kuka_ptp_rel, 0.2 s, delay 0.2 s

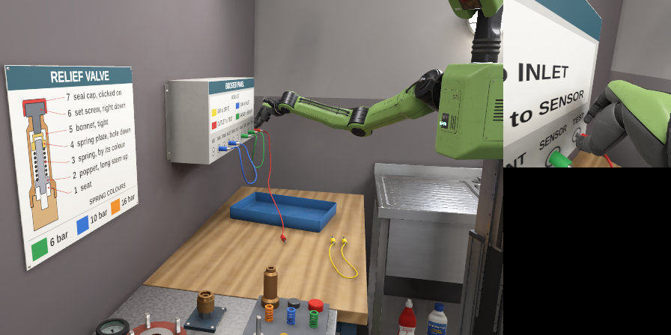R joints 30 61 65 -59 85, 522 -769 375, 48 -41 -77, -9 -90 42, 13, tips 15 27 124, 15 67 126, 6 43 74, -10 40 66. Torso joints 847. Base. Camera 799 1072 599, -13 -97 -22, -99 14 1

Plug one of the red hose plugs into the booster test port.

PTP_REL {A1 -0.45, A2 1.36, A3 2.88, A4 -2.26, A5 -0.65}
